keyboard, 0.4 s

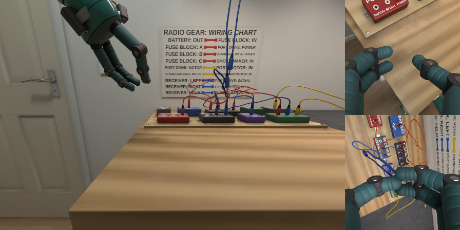R 159 -288 340, -7 90 44, 15 -42 89, 0, tips 0 -10 129, 12 0 130, -12 -2 129. L -77 -22 263, 47 82 33, 78 -21 -58, 26, tips 0 22 146, 12 -21 147, -12 -21 147. Base. Head 0 13. Camera 124, 0 22 98, 100 0 0

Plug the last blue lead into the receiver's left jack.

R> a62 f8 s15 k2 q3 j3
